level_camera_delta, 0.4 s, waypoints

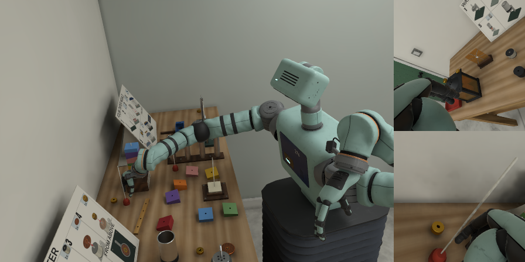R -347 809 1045, -21 96 -18, -65 0 76, 20, tips 13 17 104, 13 62 105, 6 37 62. L 244 525 525, 13 98 -17, 82 -1 58, 81, tips 13 10 103, 18 -89 104, 3 -90 105. Base. Camera 1748, -4 47 88, 100 9 0

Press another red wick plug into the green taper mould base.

R487531499499501499500t500500500i500500500m500500500 L500500500500500500500 B500500500
